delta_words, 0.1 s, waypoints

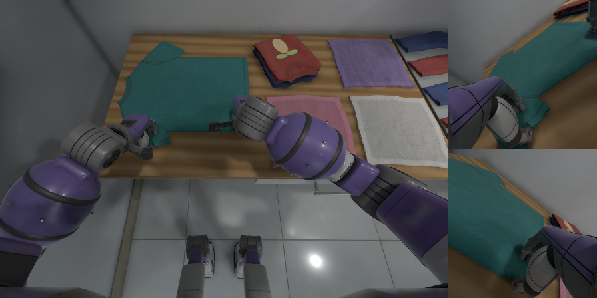R 45 487 309, 0 100 4, 0 -4 100, 35, tips 16 24 124, 21 73 125, 4 76 125, -12 73 122. L -216 486 247, 0 100 4, 0 4 -100, 32, tips 16 -27 123, 21 -71 124, 4 -75 124, -12 -73 122. Base. Head 0 66. Camera 1262, 0 91 41, 100 0 0

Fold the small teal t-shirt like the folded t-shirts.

R down 1 away 3 tipnear 1 close 32t502525493i500485497m500490498r500496500 L down 2 away 3 tipaway 0 close 32t502476492i500515497m500510498r500504500 B500500500 E500497
